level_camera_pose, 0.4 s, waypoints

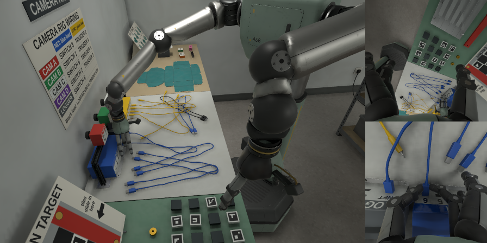R -327 748 798, 1 100 -2, 24 -3 -97, 10, tips 0 -14 144, 23 78 144, 0 13 146, -23 78 145. L 138 457 300, -1 100 0, -92 -1 -40, 126, tips 0 76 145, 23 -102 129, 0 -74 147, -23 -102 129. Base. Camera 791, -3 62 78, 100 5 0
R418687450501600498524497403010t500500500i500500500m500500500r500500500 L534614325499600500408499460126t500500500i500500500m500500500r500500500 B500500500

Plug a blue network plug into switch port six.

R418687449500600497524498403011t500499500i500501501m500501500 Li500500501r500500501
